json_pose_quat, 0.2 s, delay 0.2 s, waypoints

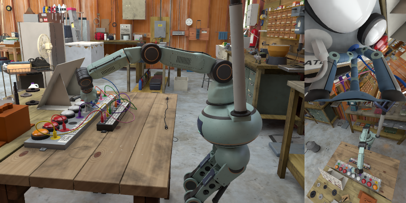R 673 -10 44, 10 -65 -75, 11 -74 66, 0, tips 0 -2 140, 10 3 145, -11 3 145. Base. Camera 200 1369 464, 9 -96 -27, -100 -9 1
{"arm": {"position": [0.673, -0.010, 0.044], "rotation": [0.350, 0.934, 0.070, 0.029], "gripper": 0.000, "thumb": [0.000, -0.002, 0.140], "index": [0.010, 0.003, 0.145], "middle": [-0.011, 0.003, 0.145]}, "base": [0.000, 0.000, 0.000]}

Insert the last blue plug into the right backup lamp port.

{"arm": {"position": [0.674, -0.010, 0.037], "rotation": [0.356, 0.932, 0.072, 0.025], "gripper": 0.028, "thumb": [0.000, 0.014, 0.129], "index": [-0.021, -0.012, 0.117], "middle": [0.022, -0.012, 0.117]}}
